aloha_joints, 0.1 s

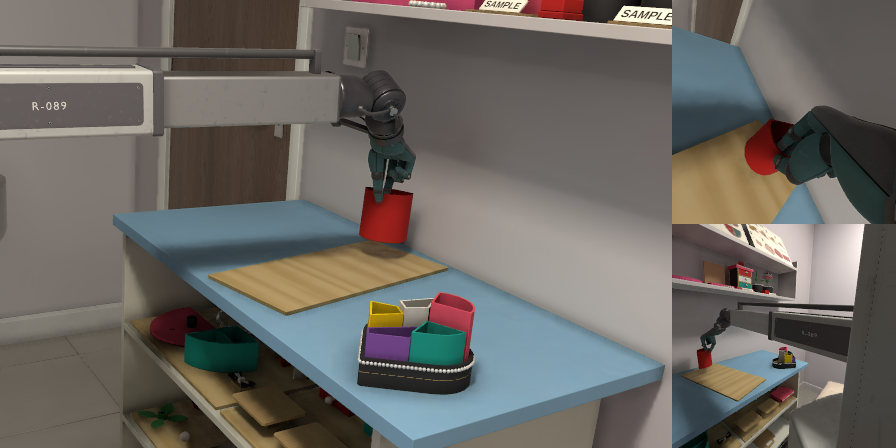R joints -33 92 274 26 -65 -46, 700 521 140, 0 1 -100, 28 96 1, 0, tips 15 42 121, 23 56 121, 7 55 122, -8 29 65, -17 31 56. Torso joints 615. Base. Camera 691 -989 490, -5 96 -27, 99 7 8
[-0.570, 1.603, 0.274, 0.462, -1.127, -0.810, 0.00, 0.015, 0.042, 0.121, 0.023, 0.056, 0.121, 0.007, 0.055, 0.122, -0.008, 0.029, 0.065, -0.017, 0.031, 0.056, 0.615, 0.000, 0.000, 0.000]

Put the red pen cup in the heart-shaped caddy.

[-0.565, 1.618, 0.243, 0.322, -1.042, -0.535, 0.00, 0.017, 0.056, 0.115, 0.023, 0.049, 0.120, 0.006, 0.047, 0.119, -0.008, 0.029, 0.063, -0.017, 0.031, 0.057, 0.615, 0.000, 0.000, 0.000]
